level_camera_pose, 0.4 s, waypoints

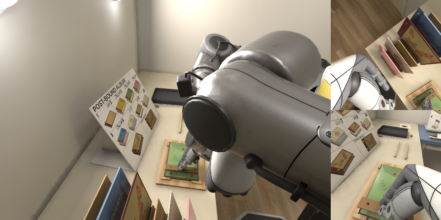R 79 541 516, -48 88 -2, 16 11 98, 0, tips 16 37 135, 18 55 135, 7 48 73, -11 44 65. L 103 287 283, 9 65 76, 7 -76 64, 10, tips 15 -31 134, 17 -69 135, 7 -47 80, -11 -43 71. Base. Camera 1411, 2 52 86, 100 -4 0
R520635379452588498516511598000t500500500i500500500m500500500r500500500 L526572321509565576507424564010t500500500i500500500m500500500r500500500 B500500500

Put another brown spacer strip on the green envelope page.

R520636379453588499516510598000t501509497i500499499r500500499 L526572321509565576507424564011i500499500
